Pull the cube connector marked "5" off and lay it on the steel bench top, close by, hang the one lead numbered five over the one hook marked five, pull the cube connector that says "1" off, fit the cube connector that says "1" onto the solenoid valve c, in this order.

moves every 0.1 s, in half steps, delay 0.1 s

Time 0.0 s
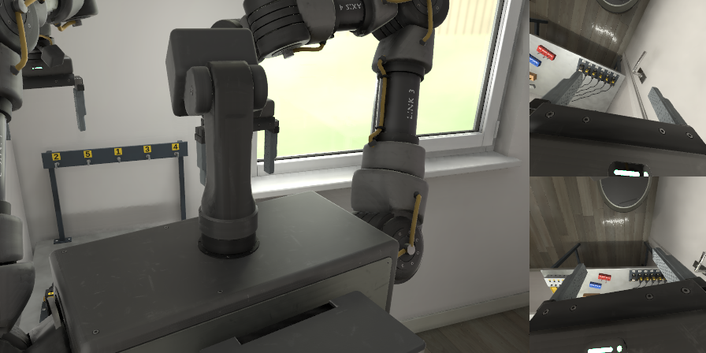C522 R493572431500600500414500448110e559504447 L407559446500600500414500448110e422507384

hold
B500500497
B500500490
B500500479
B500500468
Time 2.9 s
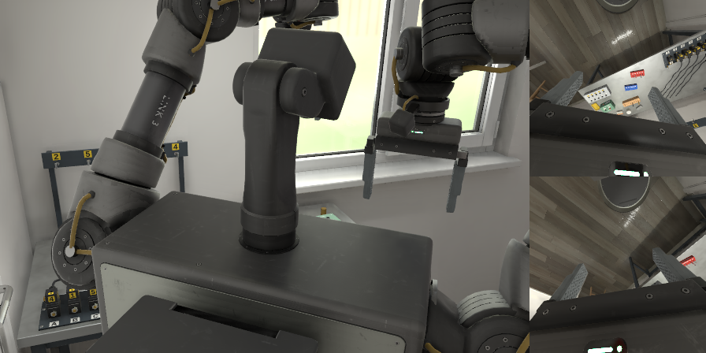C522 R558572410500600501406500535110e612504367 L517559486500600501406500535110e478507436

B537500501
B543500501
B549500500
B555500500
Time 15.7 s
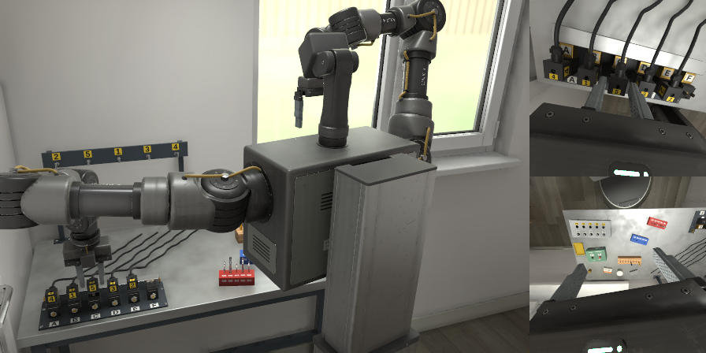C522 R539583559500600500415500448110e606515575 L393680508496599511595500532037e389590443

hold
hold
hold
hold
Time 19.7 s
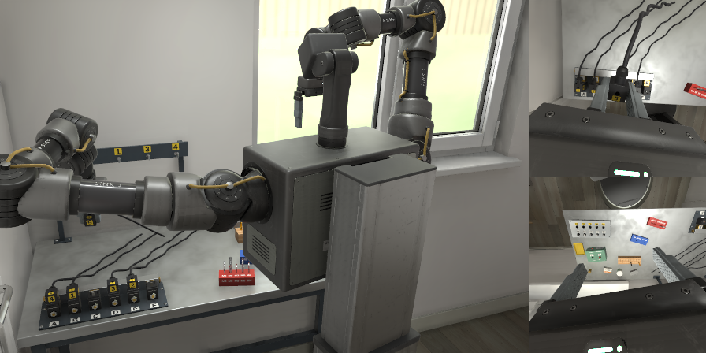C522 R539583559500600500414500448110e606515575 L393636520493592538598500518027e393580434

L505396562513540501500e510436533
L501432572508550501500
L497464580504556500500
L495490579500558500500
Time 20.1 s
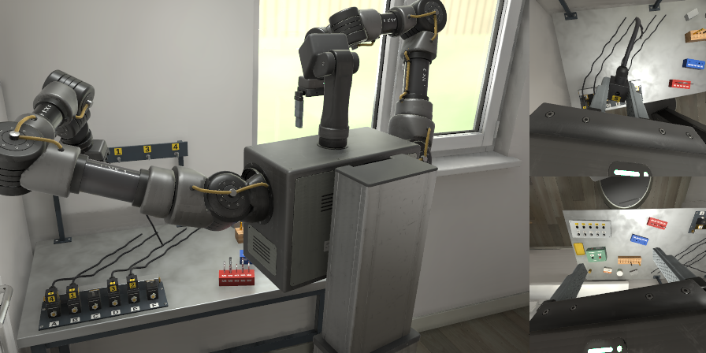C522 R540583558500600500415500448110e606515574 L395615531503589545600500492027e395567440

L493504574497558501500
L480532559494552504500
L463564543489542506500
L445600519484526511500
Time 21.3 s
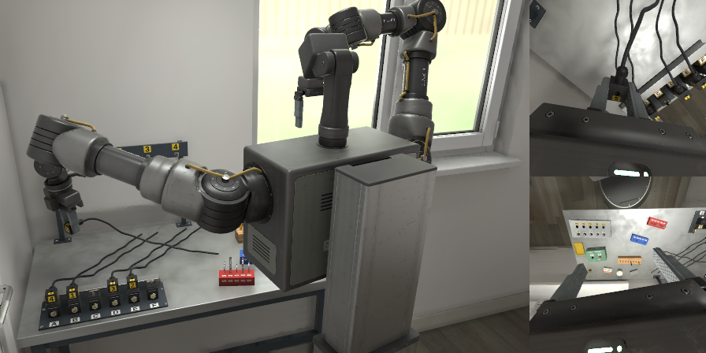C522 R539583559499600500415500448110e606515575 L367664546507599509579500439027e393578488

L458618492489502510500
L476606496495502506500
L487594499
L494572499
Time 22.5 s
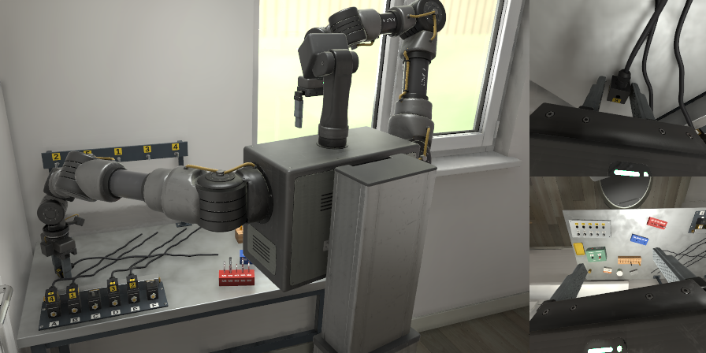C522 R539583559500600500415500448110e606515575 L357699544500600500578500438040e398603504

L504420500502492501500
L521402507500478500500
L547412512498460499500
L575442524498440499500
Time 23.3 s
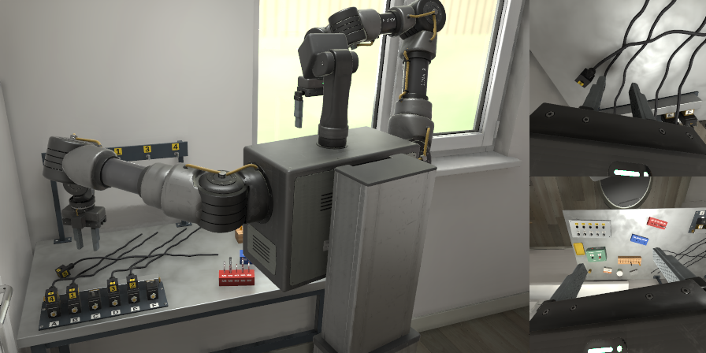C522 R539583559500600500415500448110e606515575 L379679551500600499600500493040e394590496

L610500534495416498500e517490536
L612502534494416493500e520490539
L608504533493418490500e520498539
L604504533492418488500e521500540
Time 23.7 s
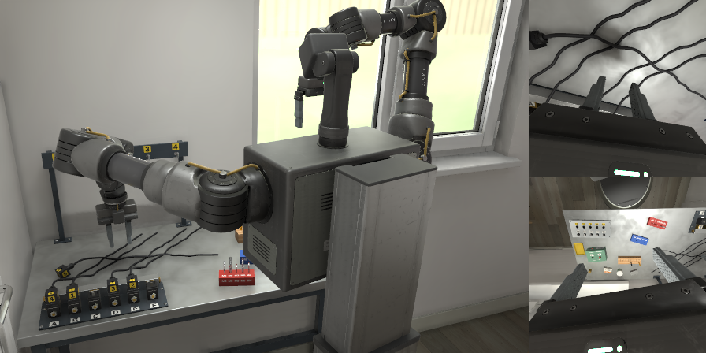C522 R540583559500600500415500448110e606515575 L400679558504600497588498548040e398588503

L602506532491418485486e520512538
L602508532490418483500
L600508531489420480500
L598508531489420480500
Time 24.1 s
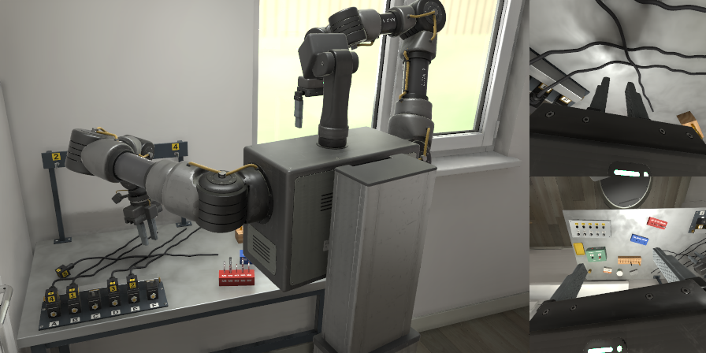C522 R540583559500600500415500448110e606515575 L421681565516599496548496588026e401590510

L599510533491422481500
L595522533492430483500
L585534529495440487500
L563536521497458492500
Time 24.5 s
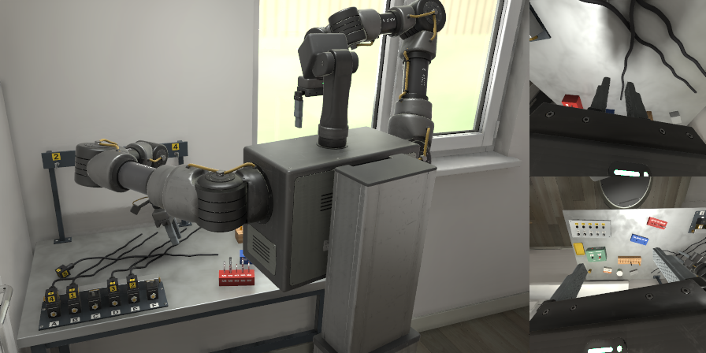C522 R539583559500600500415500448110e606515575 L440684571529596501499499600026e403599513

L537530514499478497500
L516518507
hold
hold
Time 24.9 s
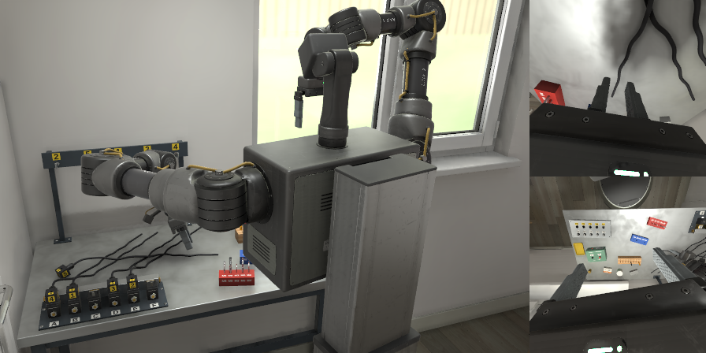C522 R539583559500600500415500448110e606515575 L447689574530595505484500599026e405606516

hold
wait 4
L499522502500502500500
L498544504500506500500
L498552504e511522509
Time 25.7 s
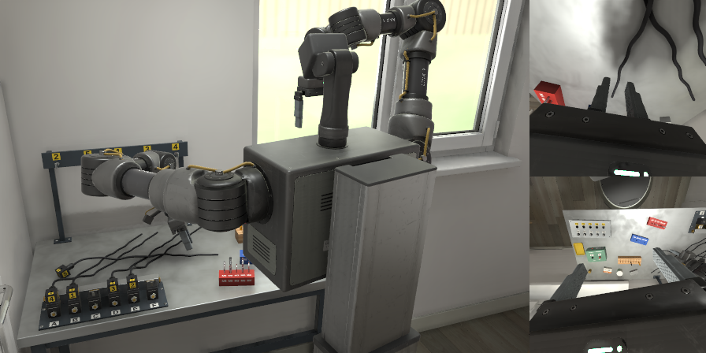C522 R540583559500600500415500448110e606515575 L447690574530595505485500599026e405606516

L500542504
L500526500
hold
L498502499500500500500
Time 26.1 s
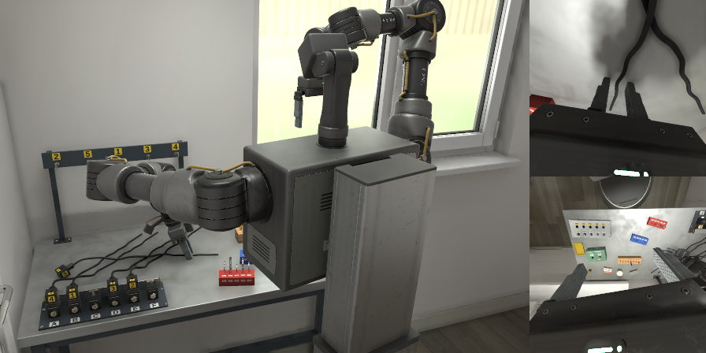C522 R539583559500600500415500448110e606515575 L447699574531595504487500599026e407611517

L500502500500500500474
hold
hold
hold
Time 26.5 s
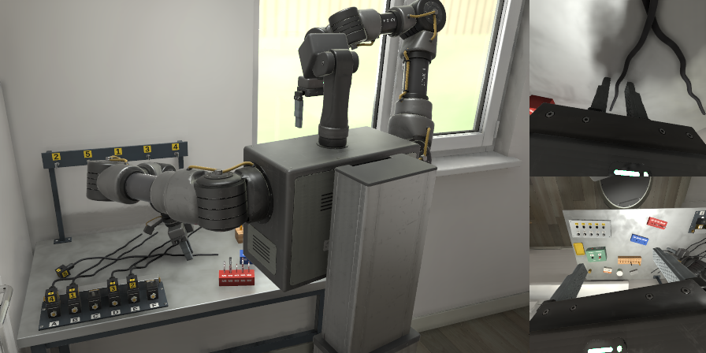C522 R540583559500600500415500448110e606515575 L447699574531595504487500599025e407611517

hold
hold
hold
hold
L495454502500494500500
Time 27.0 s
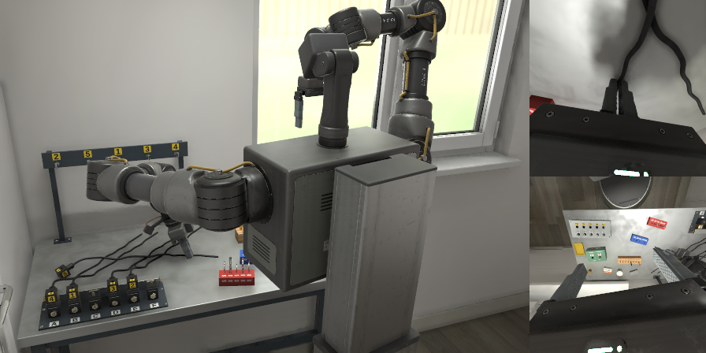C522 R540583558500600500415500448110e606515575 L447699574531595504487500599005e407611517

L488406501500486500500
L479374504505482504500
L472376503509484509500
L456382505519486517500
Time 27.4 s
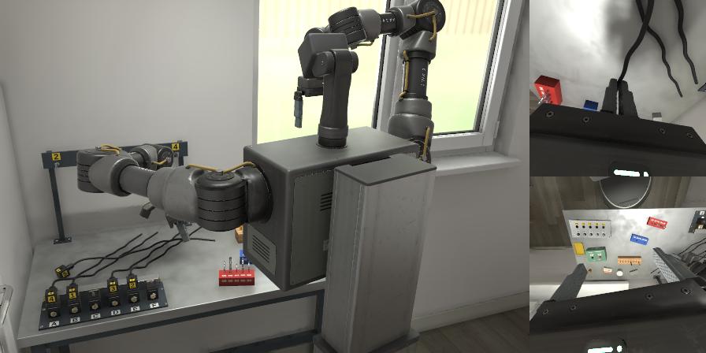C522 R539583559500600500415500448110e606515575 L444681575528596509478497598005e404602514

L439388508527486527500e474422451
L426396509535486535500
L422404509538488539500
L418408507540488542500
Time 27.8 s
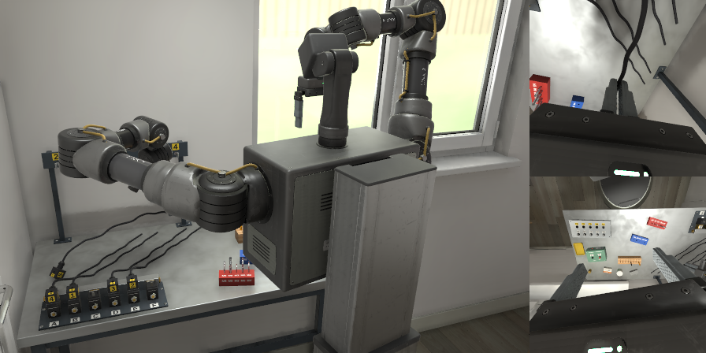C522 R539583559500600500415500448110e606515575 L433662576511596526472478593005e398588504

L417410509540490544500e488440449
L415412508539492546500e492442450
L413416507537494545500e491462452
L410424506534496546500e487486450
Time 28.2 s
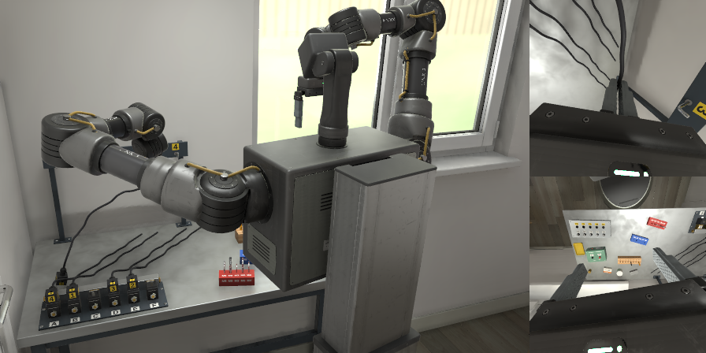C522 R539583559500600500415500448110e606515575 L415641578478581554480442579005e395577493

L408432505532498545500
L411444502527500543500
L416450502525500542500
L419456501523502541500
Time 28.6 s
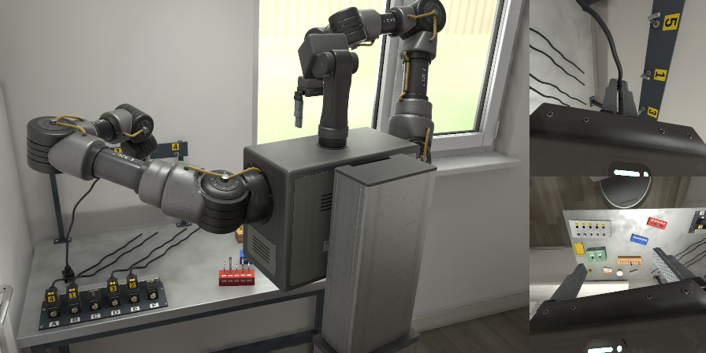C522 R539583559500600500415500448110e606515575 L397628579456559568499424565005e392577483

L424458499520502539500
L435464497516500533500
L457476498512500523500
L478488499
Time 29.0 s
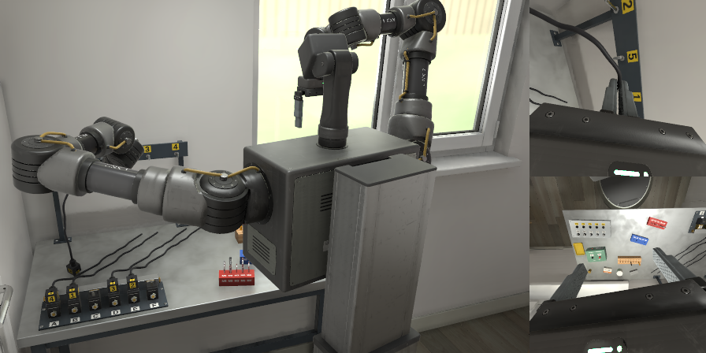C522 R539583558500600500415500448110e606515575 L383621579444538574519419556005e389583472

hold
hold
hold
hold
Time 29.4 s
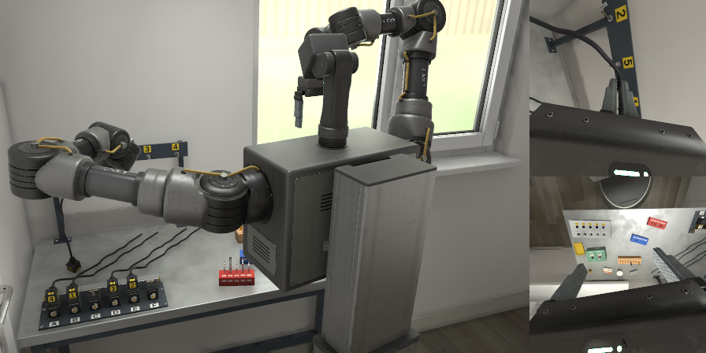C522 R540583559500600500415500448110e606515575 L381620579444535575522419554005e389585469

hold
L492500523501500503500
L482498545500500504500
L480502555497502507500
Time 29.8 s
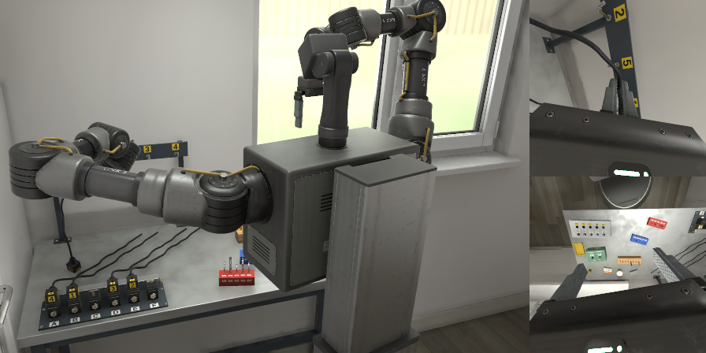C522 R539583558500600500415500448110e606515575 L380620581443534575522419554005e389586470

L482508549492506512500
L490520533483510523500
L498530514475516532500
L501530503470516539500
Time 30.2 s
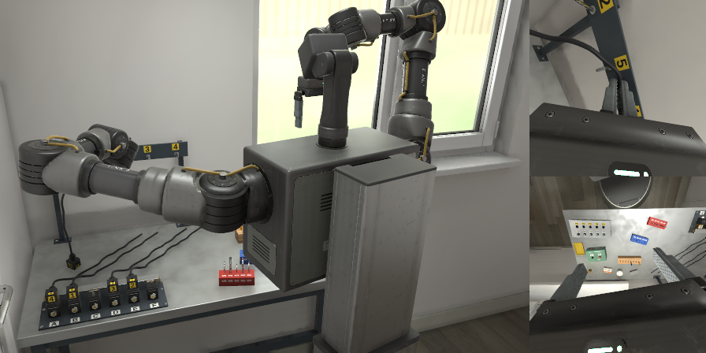C522 R539583559500600500415500448110e606515575 L377622590443534575534427559005e389587477

L502526501469514541500
L502520501468512543500e504490519
L500518500468510543500e505486522
L500516500468510543500e508484521
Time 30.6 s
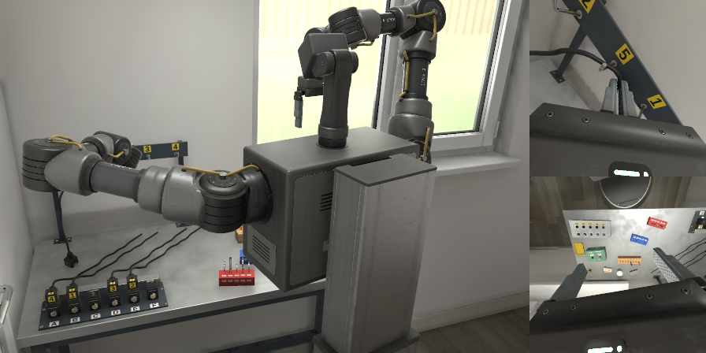C522 R539583559500600500415500448110e606515575 L377627590441534573557454568005e390587480

L500518500466510542500e510482526
L496514498466510542500
L497514497466510542500
L495512496465508539500
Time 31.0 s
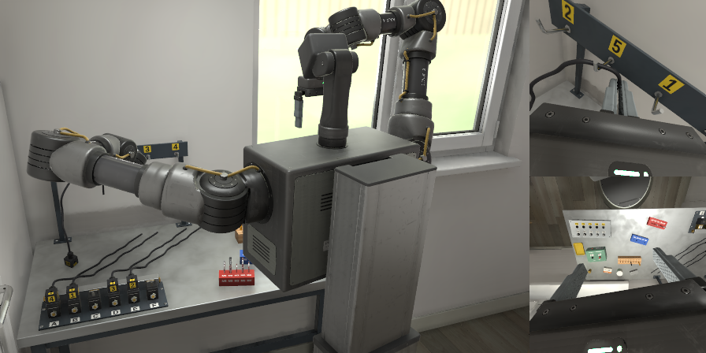C522 R539583559500600500415500448110e606515575 L377631590436533570571489570005e392583485

L494512495465508539500
L491510496463508538500
L490512493463508538500
L488510492463508538500
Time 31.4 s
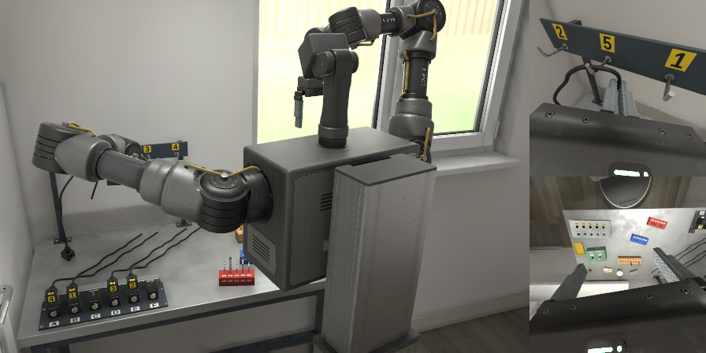C522 R539583559500600500415500448110e606515575 L375633589432531566573525564005e393581489

L489508491463508538500
L489506491461508538500e509492519
L487504490460506537500e508498517
L487504490460506535500e507498518
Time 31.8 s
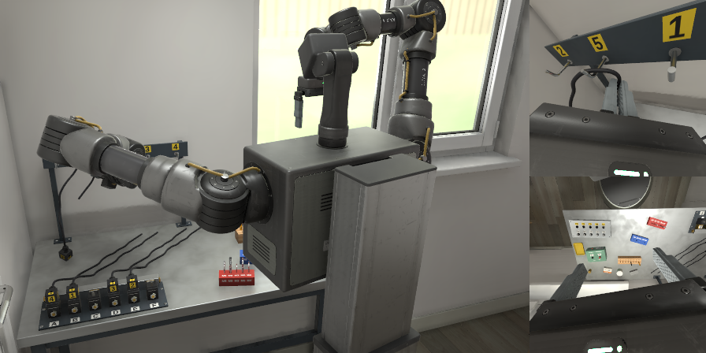C522 R539583559500600500415500448110e606515575 L373635587427530562565559548005e395578493

L487502490460506535500e505504509
L486502487459508534500
L488502488461506533500
L491500491472506525500
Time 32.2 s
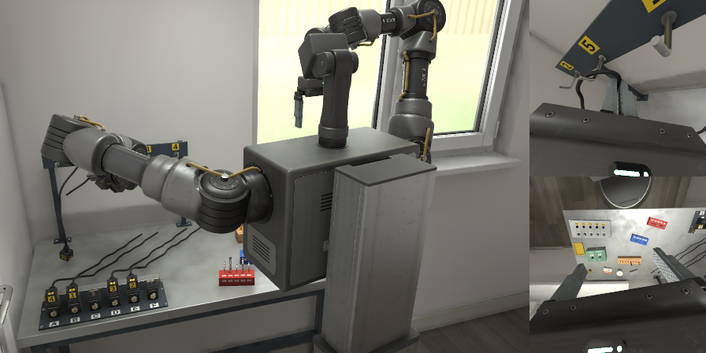C522 R539583559500600500415500448110e606515575 L370635585423528557549583525005e396578496

L495500496483504514500e498504504
L497500497490502509500
L497500497490500507500e497512497
L496498498491502505500
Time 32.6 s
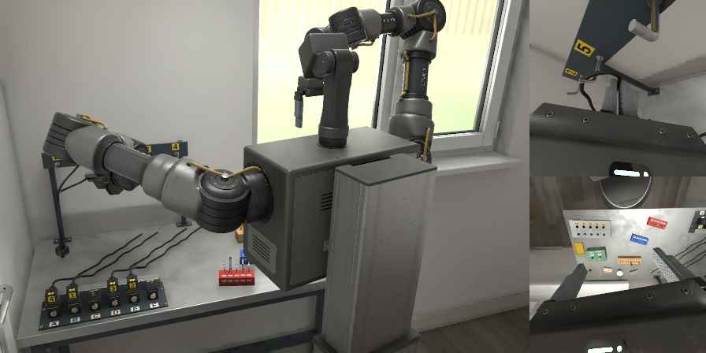C522 R540583559500600500415500448110e606515575 L369635584422527556541590513005e397578497

L498498499493502506500
hold
hold
hold
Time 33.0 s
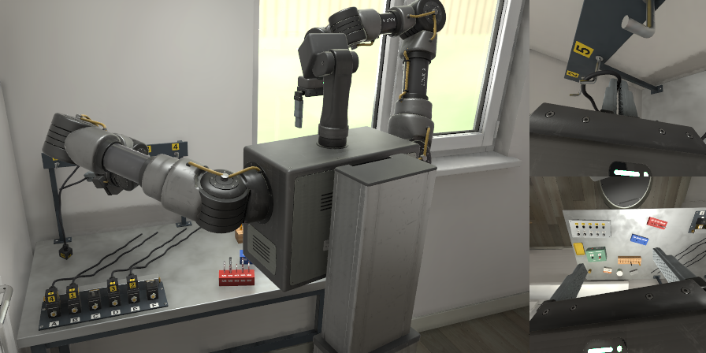C522 R540583559500600500415500448110e606515575 L369635584421527555538592509005e397578497

hold
hold
hold
hold
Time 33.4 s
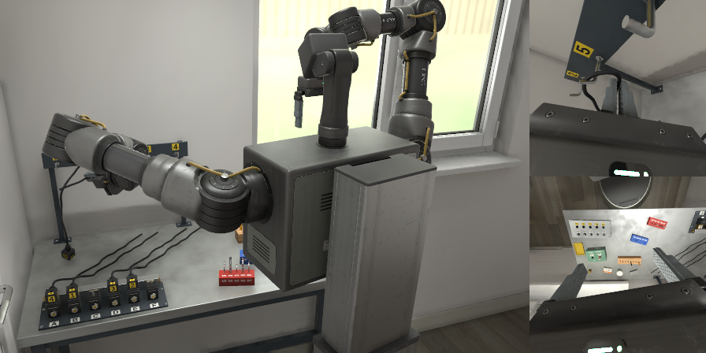C522 R539583559500600500415500448110e606515575 L369635584421527555538592509005e397578497

L507500503521494483500
L516502509542490464500
L519502511555488455500
L521500512556488453500
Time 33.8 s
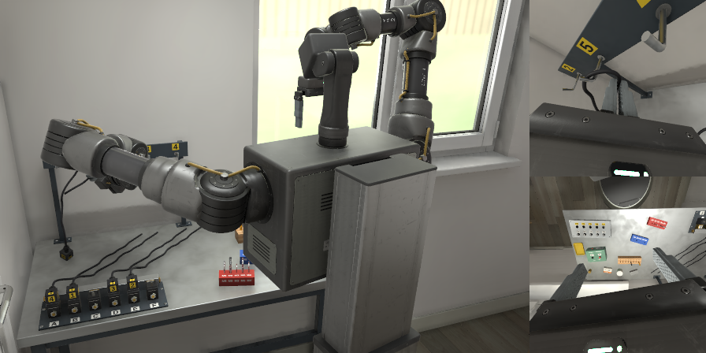C522 R540583559500600500415500448110e606515575 L371635585423529557551582528005e395581496

L522496510555488450500
L522494510556490448517
L522490510553492449500
L522488510552494447500
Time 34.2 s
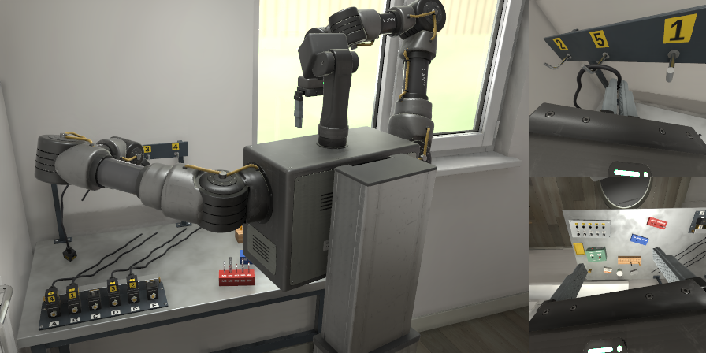C522 R539583559500600500415500448110e606515575 L375635587429531563569543558008e392587490

L522484510550496446500e487516461
L522482505547496449500e491512461
L530478487531498466500
L537478466
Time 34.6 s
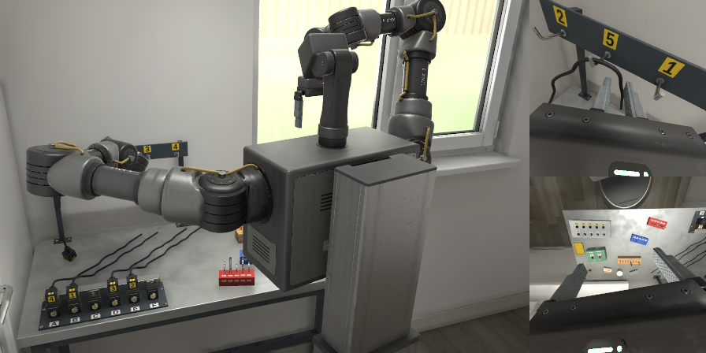C522 R539583559500600500415500448110e606515575 L379632588438533571574496567022e390591482

L543476453
L541478453
L532484464
L520488476
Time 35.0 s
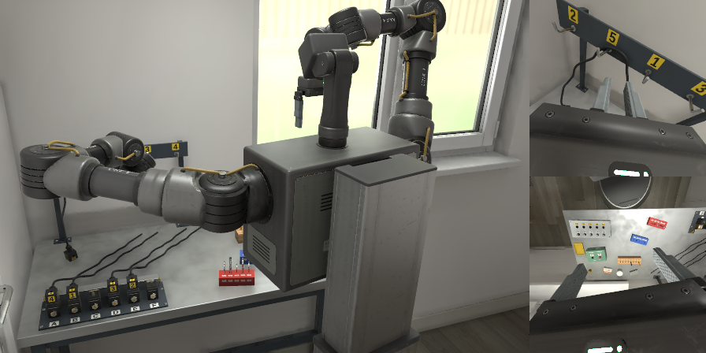C522 R540583558500600500415500448110e606515575 L387627580439533572574491566022e389590478

L508494488
hold
L500500500
hold
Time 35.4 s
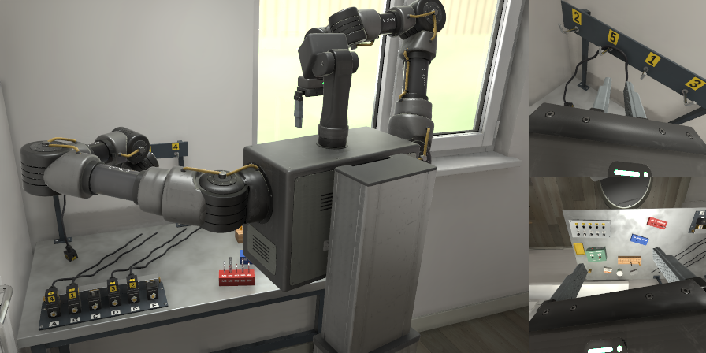C522 R539583559500600500415500448110e606515575 L389626577439533572574492567022e390588479

hold
L505506469483510490518
L508510438465518480500
L509514416456522476500e495462419
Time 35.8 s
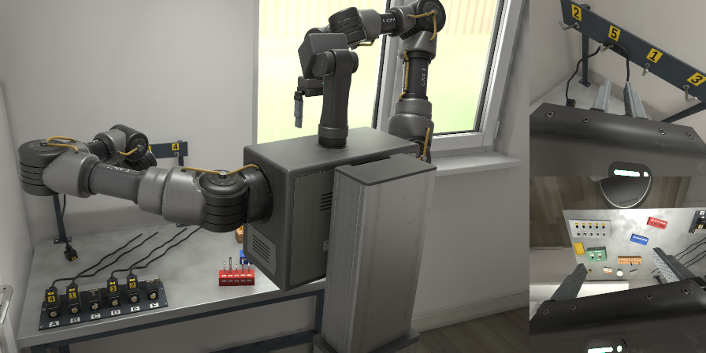C522 R539583559500600500415500448110e606515575 L390627574443540572576494564022e389587477

L508520409454522475500
L503528405452520474500
L498538401451518476500
L491550393451518476500
